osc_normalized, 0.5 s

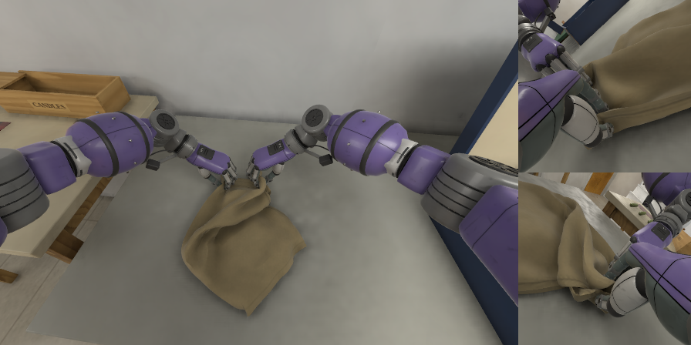R 543 -9 37, 0 17 -98, -18 97 17, 3, tips 16 42 123, 22 59 125, 4 60 124, -13 55 122. L 545 106 18, 1 -15 -99, 17 97 -14, 3, tips 16 -41 122, 21 -58 124, 4 -60 125, -13 -57 122. Base. Head 0 50. Camera 173 0 517, 64 0 -77, 0 -100 0

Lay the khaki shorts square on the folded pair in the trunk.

[0.000, 0.000, 0.000, 0.000, 0.000, 0.000, 1.00, 0.000, 0.000, 0.000, 0.000, 0.000, 0.000, 0.000, 0.000, 0.000, 0.000, 0.000, 0.000, -0.002, -0.009, 0.004, 0.000, 0.000, 0.000, 1.00, 0.004, -0.015, 0.000, -0.006, 0.015, -0.004, -0.001, 0.011, 0.001, 0.000, 0.008, 0.000, 0.000, 0.000, 0.000, 0.000, 0.000]
